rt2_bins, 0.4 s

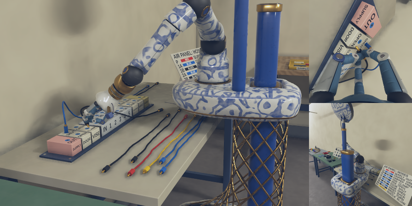R 469 404 110, 72 4 -70, 70 3 72, 0, tips 0 0 138, 9 4 144, -11 -2 143. Base. Camera -128 1542 530, 27 -92 -27, -96 -28 -3

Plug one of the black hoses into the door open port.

0 151 129 120 127 128 129 243 128 128 128 128 128 128 128 128 128 128 128 128
